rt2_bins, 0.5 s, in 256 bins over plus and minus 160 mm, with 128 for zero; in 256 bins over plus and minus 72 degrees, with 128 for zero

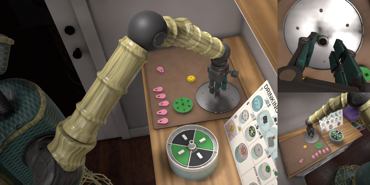R 842 -231 63, 1 1 -100, -100 -9 -1, 39. Base. Camera 90 -832 1142, 33 59 -74, 76 -63 -16

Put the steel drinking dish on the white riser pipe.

0 129 129 102 128 128 128 167 128 128 128
